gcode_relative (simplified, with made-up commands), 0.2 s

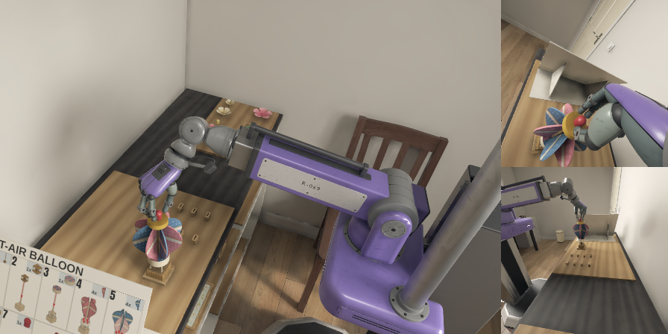R 589 170 274, 0 2 -100, 46 89 2, 24, tips 14 28 122, 24 67 123, 6 68 123, -8 29 67, -17 31 58. Base. Camera 228 800 1026, 17 -76 -63, -94 -32 13

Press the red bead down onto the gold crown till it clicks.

G91 G1 X-0.2 Y-0.8 Z5.1 A0.0 B0.0 C0.0 S24.0
M100 (ring) 0.0 0.0 1.1
M100 (little) -0.8 0.1 5.8
